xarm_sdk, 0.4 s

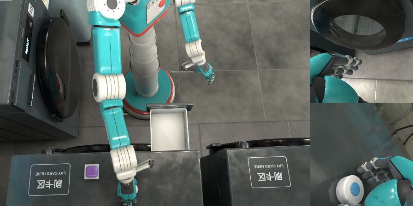R 409 -457 978, 3 -2 -100, 72 -69 3, 45, tips 10 3 82, 14 58 83, 3 59 83, -8 59 80, -18 61 71. L 300 55 759, 0 0 -100, -100 0 0, 63, tips 10 8 81, 14 -69 82, 3 -70 83, -8 -70 80, -19 -69 68. Camera 423 -383 1775, -18 20 -96, 73 68 1
right.set_servo_cartesian([409.3, -457.4, 977.8, 178.1, -0.1, 46.1])
right.set_gripper_position(608)
right.move_thumb(10.0, 3.4, 82.2)
right.move_index(13.8, 58.5, 82.9)
right.move_middle(2.7, 58.8, 82.7)
right.move_ring(-8.2, 58.9, 80.3)
right.move_little(-18.3, 60.7, 71.2)
left.set_servo_cartesian([299.6, 55.1, 759.4, 179.9, 0.1, -90.1])
left.set_gripper_position(850)
left.move_thumb(9.9, 7.6, 81.3)
left.move_index(13.9, -69.4, 82.1)
left.move_middle(2.7, -69.7, 82.7)
left.move_ring(-8.3, -70.3, 80.2)
left.move_little(-18.6, -68.6, 67.6)

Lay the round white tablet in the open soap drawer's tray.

right.set_servo_cartesian([408.7, -457.7, 971.5, 178.1, -0.1, 46.0])
right.set_gripper_position(434)
right.move_thumb(10.0, 10.2, 82.2)
right.move_index(13.8, 52.1, 83.0)
right.move_middle(2.7, 50.7, 82.7)
right.move_ring(-8.2, 50.7, 80.3)
right.move_little(-17.9, 51.6, 71.8)
left.set_servo_cartesian([299.6, 55.1, 759.2, 179.9, 0.0, -90.1])
